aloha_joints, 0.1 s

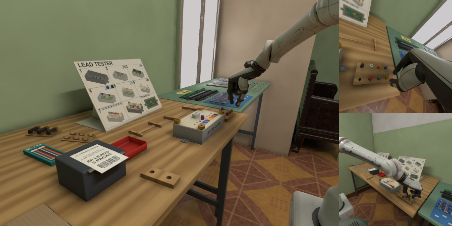R joints 58 13 100 21 39 -56, 470 -494 71, 6 -3 -100, 84 -54 6, 6, tips 21 46 176, 22 87 178, 9 62 105, -14 57 94, -30 55 85. Torso joints 320. Base. Camera 255 513 317, 49 -82 -31, -85 -52 2
[1.010, 0.223, 1.745, 0.365, 0.674, -0.969, 0.05, 0.021, 0.046, 0.176, 0.022, 0.087, 0.178, 0.009, 0.062, 0.105, -0.014, 0.057, 0.094, -0.030, 0.055, 0.085, 0.320, 0.000, 0.000, 0.000]

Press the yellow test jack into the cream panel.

[0.990, 0.232, 1.781, 0.400, 0.617, -0.968, 0.05, 0.022, 0.046, 0.177, 0.022, 0.086, 0.178, 0.009, 0.062, 0.105, -0.014, 0.057, 0.094, -0.030, 0.056, 0.084, 0.319, 0.000, 0.000, 0.000]
